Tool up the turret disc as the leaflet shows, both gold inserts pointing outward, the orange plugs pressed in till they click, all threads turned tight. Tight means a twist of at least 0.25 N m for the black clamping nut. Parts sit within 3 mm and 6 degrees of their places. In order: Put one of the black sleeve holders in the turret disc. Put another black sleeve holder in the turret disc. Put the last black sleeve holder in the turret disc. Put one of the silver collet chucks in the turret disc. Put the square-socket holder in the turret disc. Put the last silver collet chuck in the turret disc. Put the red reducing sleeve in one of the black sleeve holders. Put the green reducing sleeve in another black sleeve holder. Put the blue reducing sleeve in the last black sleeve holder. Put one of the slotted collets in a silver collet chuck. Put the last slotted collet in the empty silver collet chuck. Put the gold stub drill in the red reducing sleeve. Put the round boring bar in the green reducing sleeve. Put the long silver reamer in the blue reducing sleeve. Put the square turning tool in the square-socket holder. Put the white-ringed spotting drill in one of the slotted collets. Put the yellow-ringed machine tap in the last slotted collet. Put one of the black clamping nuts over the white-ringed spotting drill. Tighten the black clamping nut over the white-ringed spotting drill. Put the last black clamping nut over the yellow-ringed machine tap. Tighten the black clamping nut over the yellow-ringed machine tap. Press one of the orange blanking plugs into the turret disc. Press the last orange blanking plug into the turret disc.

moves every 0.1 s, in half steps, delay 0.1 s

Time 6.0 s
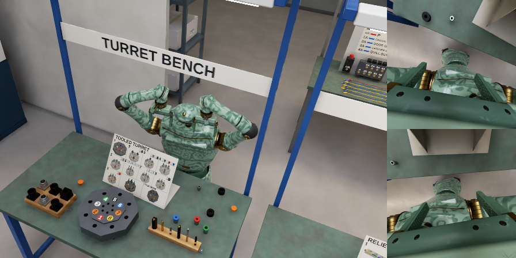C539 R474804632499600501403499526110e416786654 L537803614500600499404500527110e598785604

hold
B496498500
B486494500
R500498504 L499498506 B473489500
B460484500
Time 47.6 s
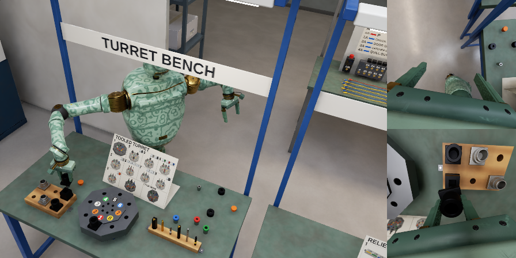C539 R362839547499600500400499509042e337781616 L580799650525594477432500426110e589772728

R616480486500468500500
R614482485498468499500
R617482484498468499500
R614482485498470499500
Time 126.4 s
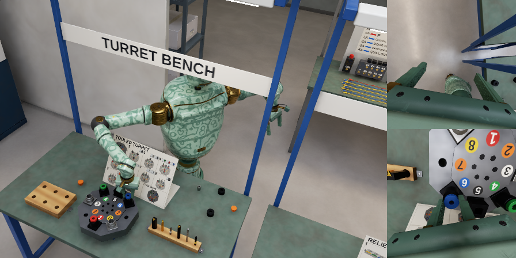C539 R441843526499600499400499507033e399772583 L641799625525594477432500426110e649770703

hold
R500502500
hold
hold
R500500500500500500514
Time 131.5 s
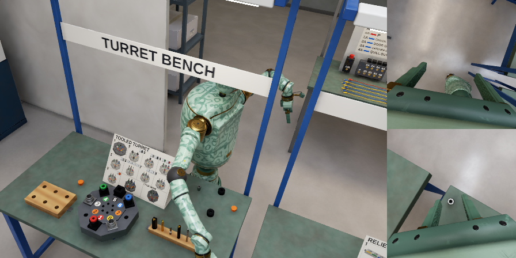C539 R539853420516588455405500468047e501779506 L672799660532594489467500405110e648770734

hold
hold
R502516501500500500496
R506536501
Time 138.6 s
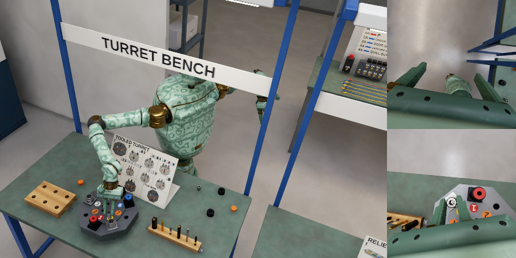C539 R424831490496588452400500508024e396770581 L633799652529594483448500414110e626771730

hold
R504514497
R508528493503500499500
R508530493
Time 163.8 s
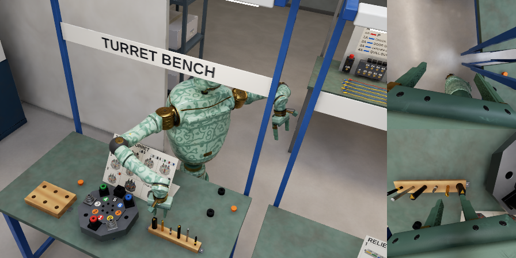C539 R487842497500600501402500521039e431773543 L650799616525594477432500427110e658771693

R507524499
hold
R500500500
hold
R499502502500500500491
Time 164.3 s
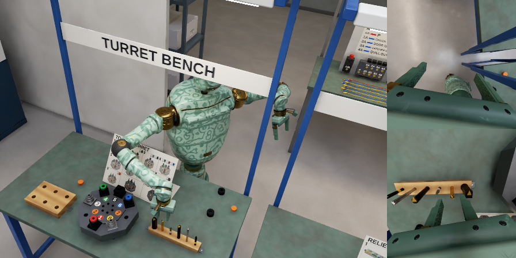C539 R488845497500600500402500521039e433774542 L650799616525594477432500427110e658771693

R498516504
R499532506
R499546506
R500554504
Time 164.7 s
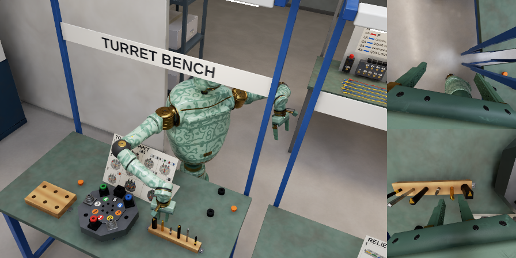C539 R488850498500600500402500522030e433776542 L650799616525594477432500427110e658771693

R499554502
R499548502
R499538502
R499528502
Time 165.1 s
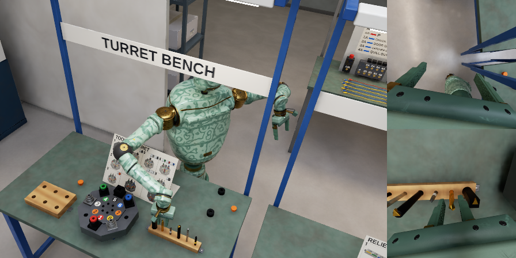C539 R488861498500600500402500522030e435779541 L650799616525594477432500427110e658771693

R500516500
hold
hold
hold
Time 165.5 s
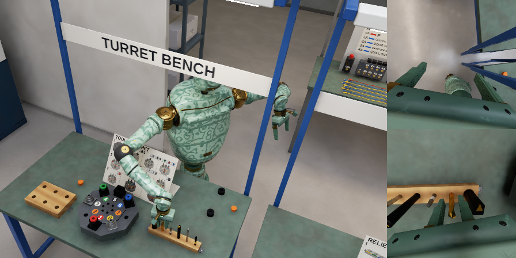C539 R488864498500600500402500522030e436780540 L650799616525594477432500427110e658771693

R500498500498500499470
hold
R499498502500500500500
hold
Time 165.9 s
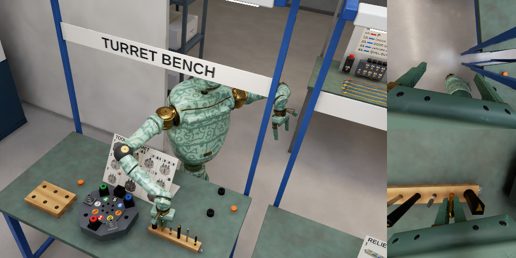C539 R488864498500600500402500522011e435780541 L650799616525594477432500427110e658771693

R500500500
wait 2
R500472500
R498440499
R496414500
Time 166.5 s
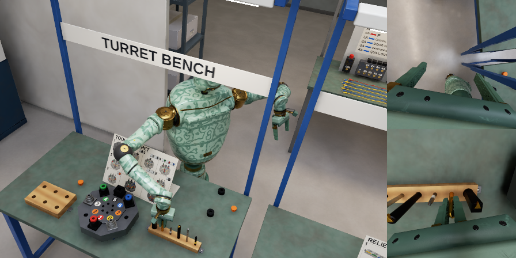C539 R488858498500600500402501521011e434778542 L650799615525594477432500427110e658771693

R488404501
R472402497
R453408496
R429424493
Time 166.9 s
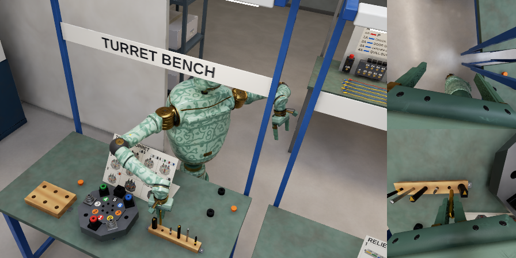C539 R482838498501600499402501521011e428773546 L650799616525594477432500427110e658771693

R412442492
R399458490502502501500
R395470490
R392476491
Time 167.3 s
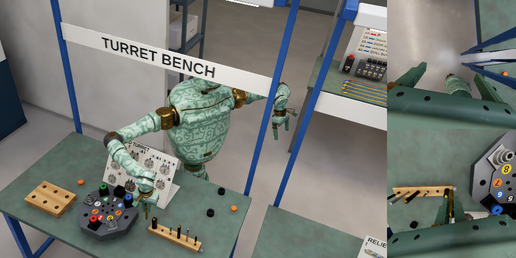C539 R462829496501600500402501522011e419772555 L650799616525594477432500427110e658771693

R392476491
R392476491502500501500
R395476490
R395476490
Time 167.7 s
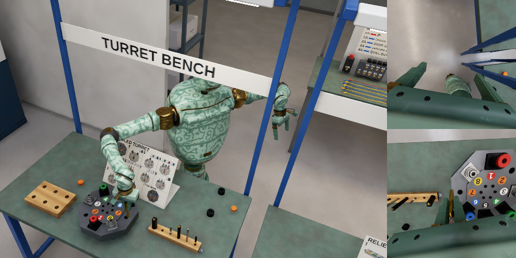C539 R440824494501600501402501522011e415772562 L650799616525594477432500427110e658771693

R395476490
R395476490
R395480490
R399488490
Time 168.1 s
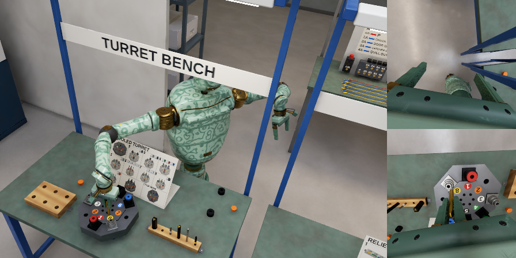C539 R418820491501600500402501522011e413772564 L650799616525594477432500427110e658771693

R410500491501500503500
R440518494
R470530498
R489522499
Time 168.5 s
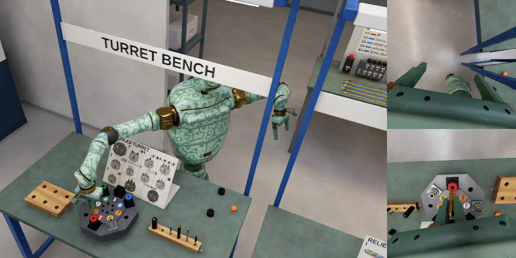C539 R405823490501600501402500522011e415772562 L650799616525594477432500427110e658771693

R496508500
hold
hold
R504504502497500501500
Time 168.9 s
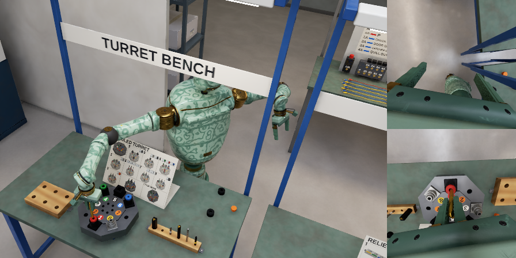C539 R404824490500600501402500522011e415772562 L650799616525594477432500427110e658771693

R505510503496500500500
R504512502
R500512500
R500516500
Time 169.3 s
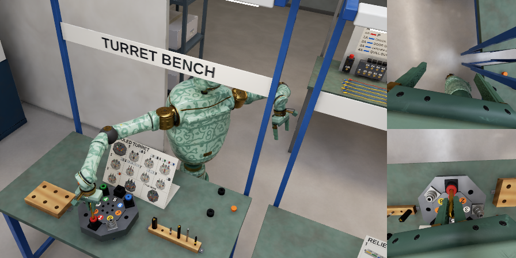C539 R405827490500600499402501522011e414772563 L650799616525594477432500427110e658771693

R500520500
R500526500
R500528500
R500532500
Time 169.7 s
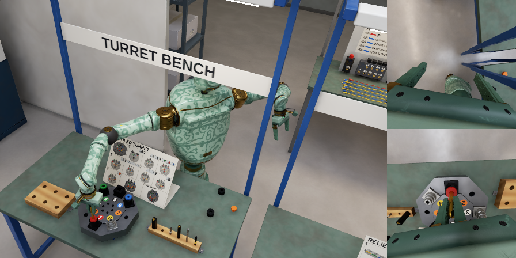C539 R405832490500600499402501522011e414772563 L650799616525594477432500427110e658771693

R500534500
R500526500
R502516501
R502506501
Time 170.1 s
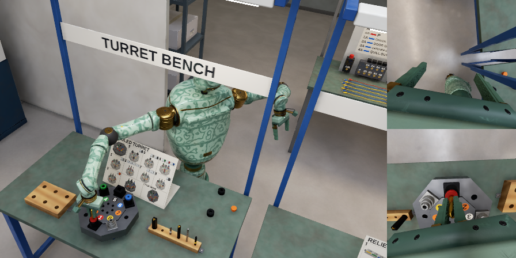C539 R405838490500600499402501522011e414773562 L650799616525594477432500427110e658771693

hold
R500502500
hold
R500502500500500500523
R500500500
hold
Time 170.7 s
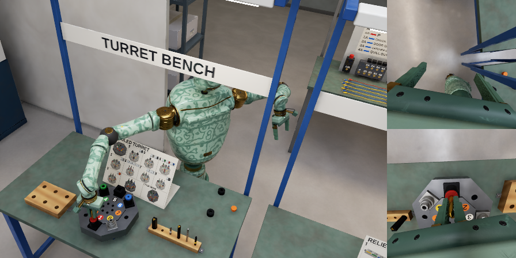C539 R405838490500600499402500522034e414773562 L650799616525594477432500427110e658771693

R499496502
hold
hold
hold
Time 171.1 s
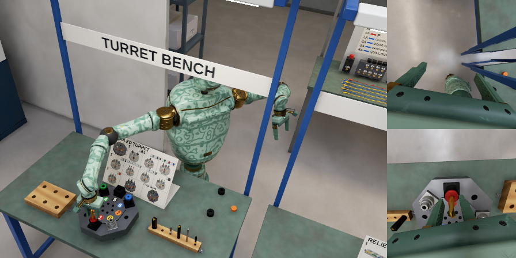C539 R405838490500600499402501522034e414773562 L650799616525594477432500427110e658771693

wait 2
R500472500
R502442501500498500500
R506418501500492500500
R518414500500482500500
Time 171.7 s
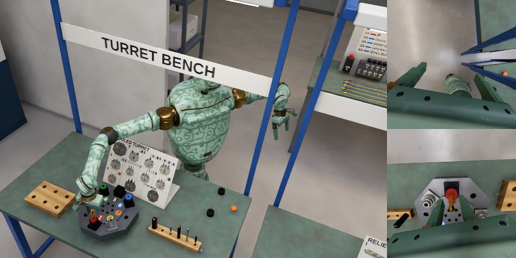C539 R405830490500600499402501521034e414772563 L650799616525594477432500427110e658771693

R547438500501464498500
R578472498503446499500
R598496499502438501500
R599510500502436501500
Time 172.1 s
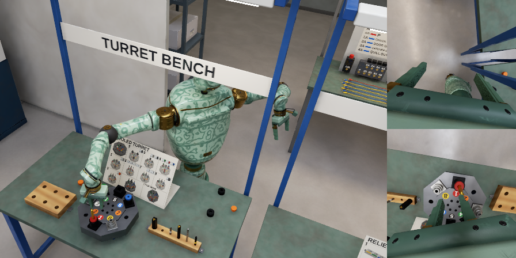C539 R417820490501600499400501492034e414771563 L650799616525594477432500427110e658771693

R599516500502436501500
R600518498501436498500
R599518500501436498500
R599516500501436498500
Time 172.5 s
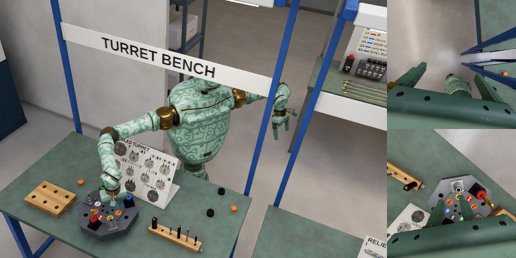C539 R438823490501600499415500448034e416772559 L650799616525594477432500427110e658771693

R599516500500436500500
R598516499500436500500
R598518499500436500500
R598518499503438499500e537500459
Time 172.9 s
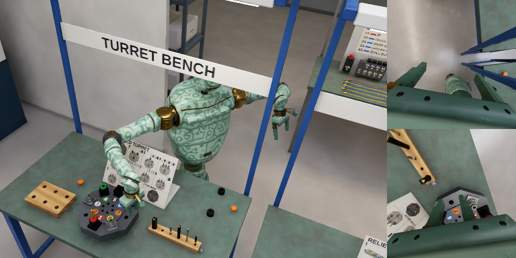C539 R458826490500600499447500415034e422773552 L650799616525594477432500427110e658771693

R599518500503438499500e542498459
R599514500500436500500
R598518501500436500500
R599516500498436499500
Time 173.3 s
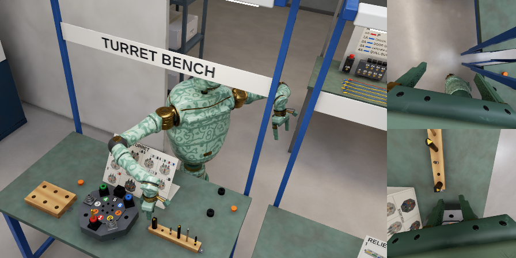C539 R479830489500600500491500400034e432773543 L650799616525594477432500427110e658771693

R596518498498438499500
R598520499500438500500
R590526500500440500500
R579534500500444500500
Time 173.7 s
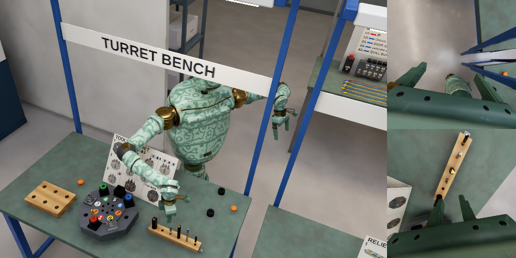C539 R499834489500600500536500407034e445777535 L650799616525594477432500427110e658771693

R554538501498458499500
R529538501499472497500
R509524500499486497500
R500508500500496500500
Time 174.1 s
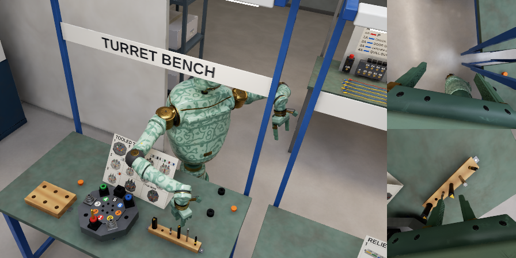C539 R509842489500600500560500420034e451781532 L650799616525594477432500427110e658771693

hold
hold
hold
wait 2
R497500501
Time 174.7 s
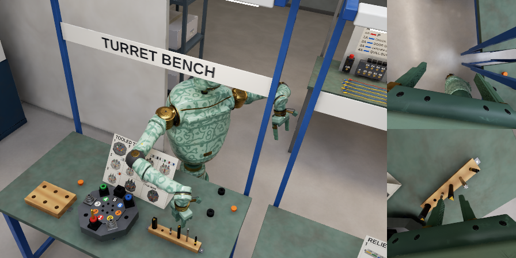C539 R509842489500600500561500420034e451781532 L650799616525594477432500427110e658771693

hold
hold
hold
R499516502
R499536502
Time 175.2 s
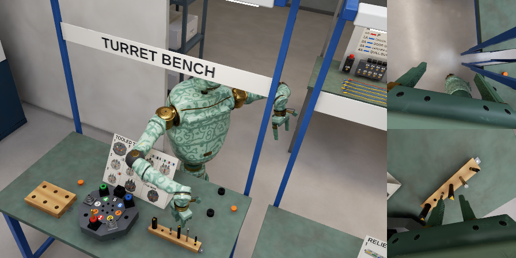C539 R509843489500600500561500420034e450781532 L650799616525594477432500427110e658771693

R499552502501498498500
R497558501
R497556501
R499550502e507514499
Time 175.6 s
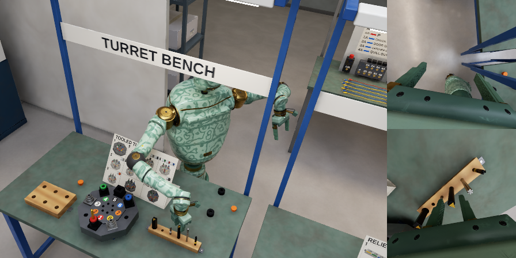C539 R509854489501600501561500421034e452786533 L650799616525594477432500427110e658771693

R500540500
R500530500
R500516500
R499506502
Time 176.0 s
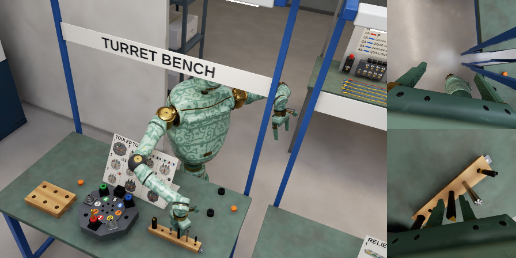C539 R509862489501600501561500421034e453788533 L650799616525594477432500427110e658771693

hold
hold
R500498500500500500466
hold
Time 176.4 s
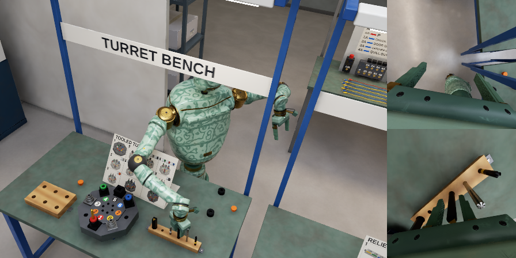C539 R509862489501600501561500421023e453788533 L650799616525594477432500427110e658771693

hold
hold
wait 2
R500470500
R500440500500504500500
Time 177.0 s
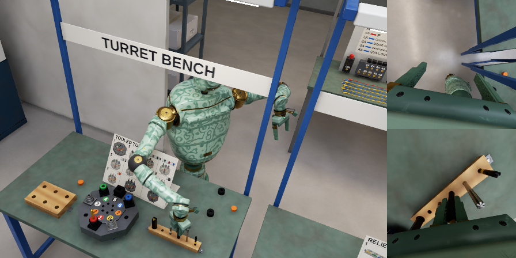C539 R509860489501600501561500421016e452788533 L650799616525594477432500427110e658771693

R499412502500518500500
R495400504500534500500
R485390508500548500500
R475392514500552500500
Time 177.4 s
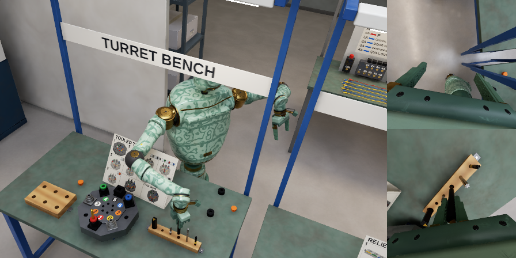C539 R507841490501600500543499410016e448779533 L650799616525594477432500427110e658771693

R457402523500556500500
R438420533500556500500
R421444540500556500500
R408464547502554501500
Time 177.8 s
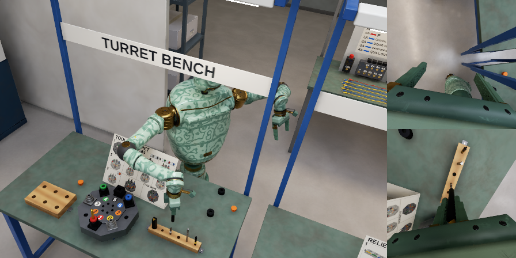C539 R496824496501600498505498400016e436772540 L650799616525594477432500427110e658771693

R402480550503554499500
R401488552503556499500
R399490551502556501500
R399488551502556501500
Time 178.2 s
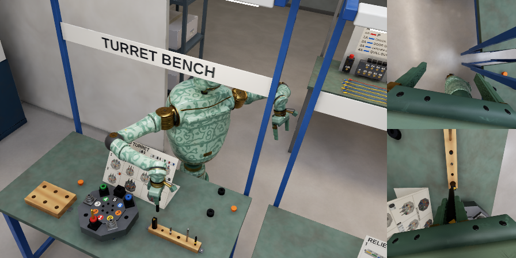C539 R475821506501600499466499406016e420771555 L650799616525594477432500427110e658771693

R402488550502554501500
R399490551502556501500
R399490551502556501500e452510592
R398490553500556500500e460512594
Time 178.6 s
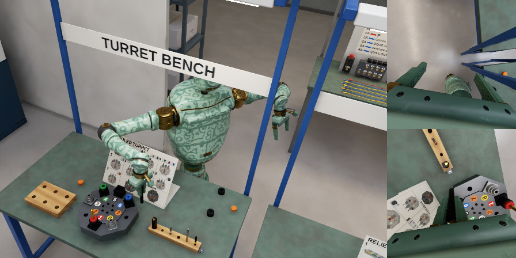C539 R455819516501600499432500426016e409772573 L650799616525594477432500427110e658771693

R401490552500554500500e467512593
R398488553502556501500
R399490551502556501500
R399490551502556501500
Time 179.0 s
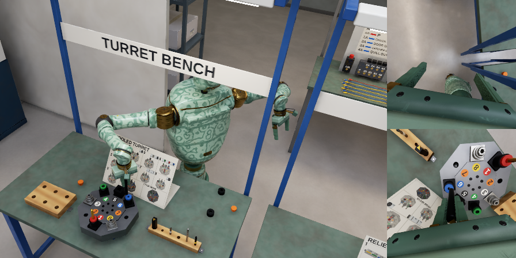C539 R434818527501600499409500458016e403773593 L650799616525594477432500427110e658770693

R399490551502554501500e492496584
R402492550502554501500e497500575
R407500549501552503500e501500568
R417510543499546502500e503502556
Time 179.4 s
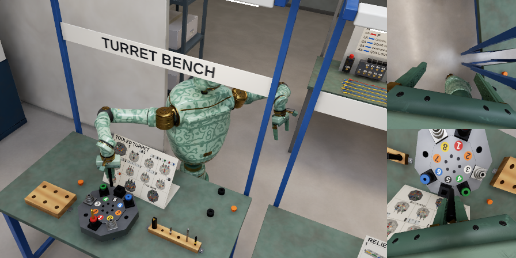C539 R414817537500600500400500496016e402773609 L650799616525594477432500427110e658771693

R445526528500534500500e503510538
R472534515500522500500e502514517
R491524504e502514505
Re501508503
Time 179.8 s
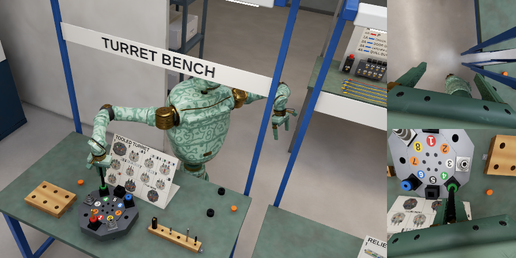C539 R406823541500600500401500513016e403776614 L650799616525594477432500427110e658771693

R499498502
hold
R499500502
R499504502501500498500
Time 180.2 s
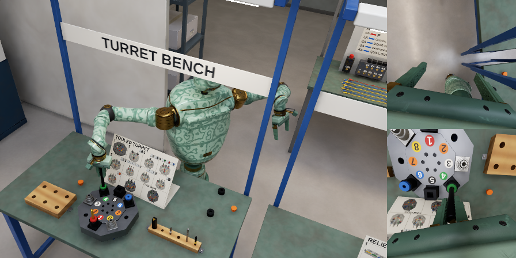C539 R406823541500600499401500513016e403776614 L650799616525594477432500427110e658771693

R497510501
R497512501
R499514502
R499514502
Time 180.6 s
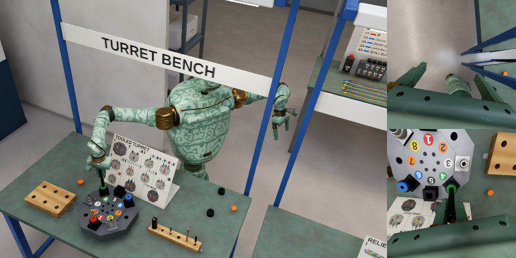C539 R406825541501600500401501513016e403777614 L650799616525594477432500427110e658771693

R502518501
R502526501
R502530501
R500532500e501522498
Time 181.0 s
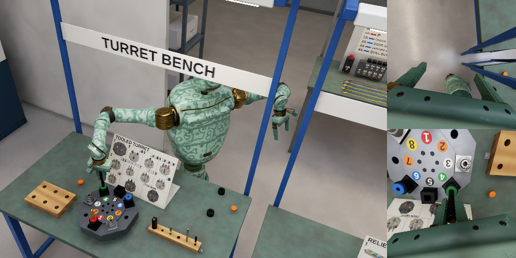C539 R406831541501600500401501513016e403780614 L650799616525594477432500427110e658771693

R499532502e504526500
R501526503e503516499
R502518501e502510501
hold
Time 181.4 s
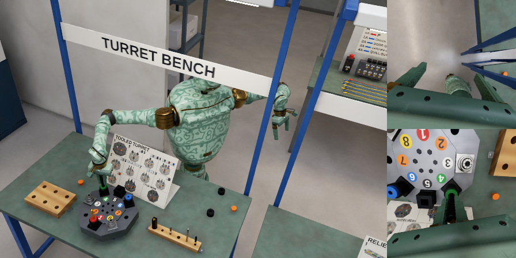C539 R406836541501600500401501513016e404784614 L650799616525594477432500427110e658771693

hold
hold
R501502503501500498514
R501500503
